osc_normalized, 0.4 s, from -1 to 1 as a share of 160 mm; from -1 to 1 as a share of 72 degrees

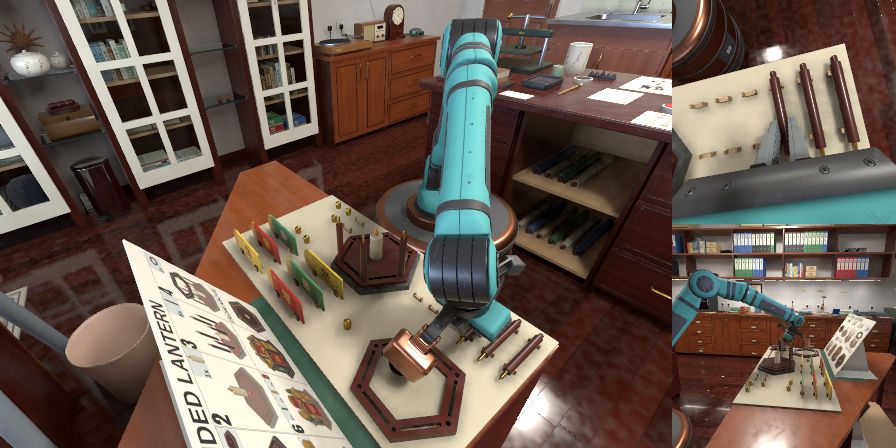R 761 393 28, -41 9 -91, 21 98 0, 13. Base. Camera 1198 474 546, -59 -55 -58, -65 76 -5

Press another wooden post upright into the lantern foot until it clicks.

[-0.002, -0.044, 0.381, -0.019, -0.080, -0.014, 1.00, 0.000, 0.000, 0.000]
